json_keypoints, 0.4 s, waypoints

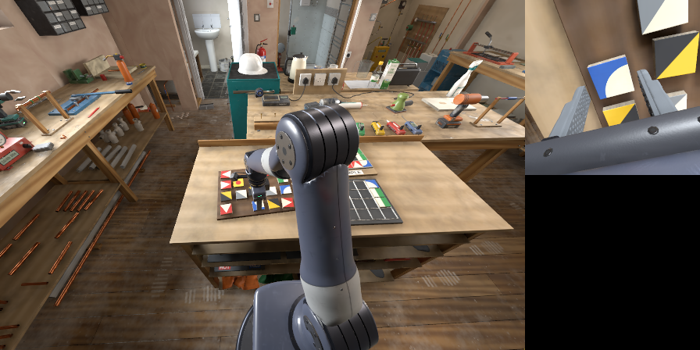R 465 169 53, 1 0 -100, 98 19 1, 58. Base. Camera 21 154 674, 69 -1 -72, -1 -100 0
{"arm": {"points": [464.1, 169.1, 172.9, 426.5, 162.2, 52.6, 503.1, 176.6, 53.1]}, "base": [0.0, 0.0, 0.000]}

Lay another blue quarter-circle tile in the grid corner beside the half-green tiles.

{"arm": {"points": [463.8, 166.8, 172.1, 426.3, 160.0, 51.9, 502.9, 174.6, 52.4]}, "base": [-0.2, -0.2, 0.000]}
